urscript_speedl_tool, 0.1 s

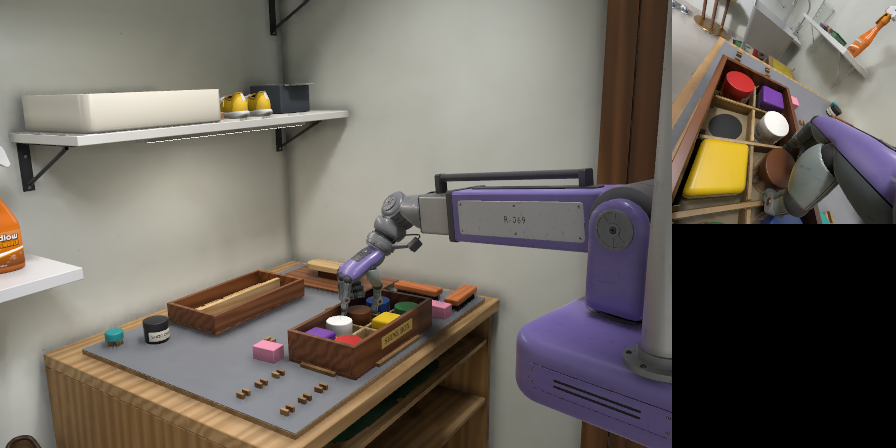R 33 471 1244, -1 100 0, -92 0 -40, 33, tips 14 11 122, 15 84 123, 6 35 85, -8 31 77, -18 32 69. Base. Camera 535, -1 22 98, 100 3 0

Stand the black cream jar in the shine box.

speedl(in_tool([-0.001, -0.002, -0.052, 0.00, 0.00, 0.00]), a=5)
rq_move(165)
set_thumb([0.000, 0.000, 0.000])
set_index([0.000, 0.000, 0.000])
set_middle([-0.005, 0.005, 0.012])
set_ring([0.000, 0.000, 0.000])
set_little([0.000, 0.000, 0.000])
set_base([0.000, 0.000, 0.00])
